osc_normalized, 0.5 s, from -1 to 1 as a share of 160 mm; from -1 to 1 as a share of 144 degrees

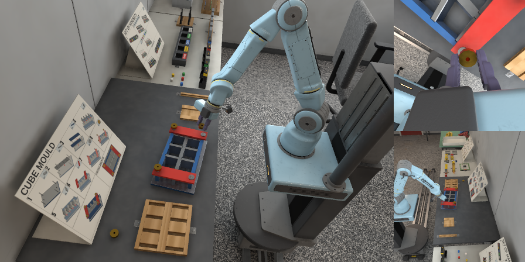R 472 40 127, 22 22 -95, 72 -70 0, 26. Base. Camera 511 857 928, -1 -70 -71, -99 -8 10

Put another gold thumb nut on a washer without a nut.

[-0.058, 0.008, -0.094, 0.000, -0.002, -0.001, 0.99, 0.000, 0.000, 0.000]
